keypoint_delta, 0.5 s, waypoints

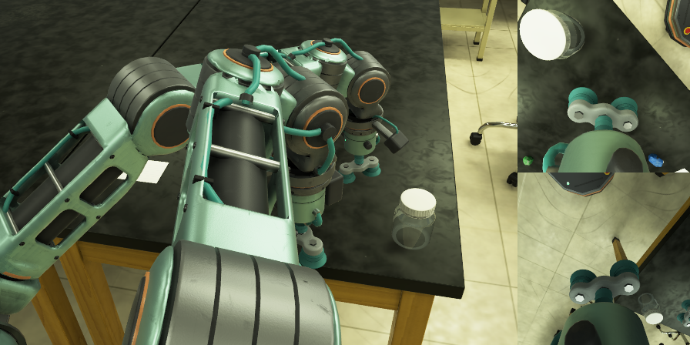R 33 464 437, 0 100 0, -53 0 85, 40. L 154 585 718, 6 100 2, -96 6 -27, 40. Camera 727, -2 62 78, 100 4 0

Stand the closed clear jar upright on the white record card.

R500500500 L574485465505501495501499507
